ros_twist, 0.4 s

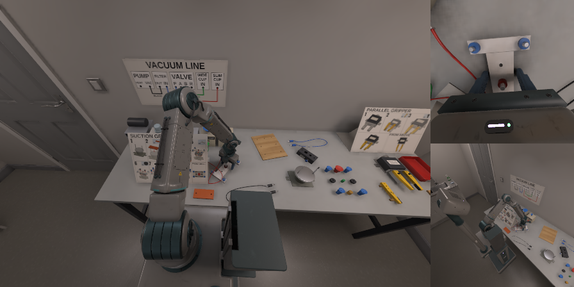R -125 -436 17, 0 1 -100, -82 57 0, 63. Base. Head -87 48. Camera -73 71 789, 3 -66 -75, -100 -5 0

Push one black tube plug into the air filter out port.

twist: {linear: {x: -0.001, y: 0.001, z: -0.004}, angular: {x: 0.00, y: 0.02, z: 0.00}}
gripper: {position: 0.023}
cmd_vel: {linear: {x: 0.000, y: 0.000}, angular: {z: 0.000}}
head: {pan: 0.00, tilt: 0.00}
